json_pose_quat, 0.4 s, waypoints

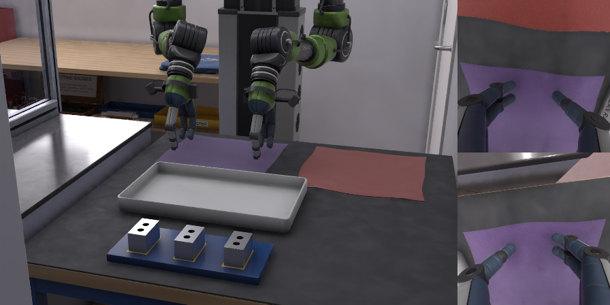R 434 -61 36, -1 0 -100, -100 2 1, 57, tips 0 -38 146, 12 36 147, -12 36 146. L 438 137 36, -1 0 -100, 100 -2 -1, 57, tips 0 38 146, 12 -36 146, -12 -36 146. Base. Camera 1707 438 493, -90 -27 -34, -29 96 0
{"right": {"position": [0.434, -0.061, 0.036], "rotation": [0.003, 0.698, -0.716, -0.006], "gripper": 0.057, "thumb": [0.000, -0.038, 0.146], "index": [0.012, 0.036, 0.147], "middle": [-0.012, 0.036, 0.146]}, "left": {"position": [0.438, 0.137, 0.036], "rotation": [0.003, -0.715, -0.699, 0.006], "gripper": 0.057, "thumb": [0.000, 0.038, 0.146], "index": [0.012, -0.036, 0.146], "middle": [-0.012, -0.036, 0.146]}, "base": [0.000, 0.000, 0.000]}

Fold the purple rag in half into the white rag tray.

{"right": {"position": [0.434, -0.062, 0.016], "rotation": [0.003, 0.696, -0.718, -0.006], "index": [0.012, 0.037, 0.147], "middle": [-0.012, 0.037, 0.146]}, "left": {"position": [0.438, 0.137, 0.016], "rotation": [0.004, -0.718, -0.696, 0.006], "gripper": 0.058, "index": [0.012, -0.037, 0.146], "middle": [-0.012, -0.037, 0.146]}}
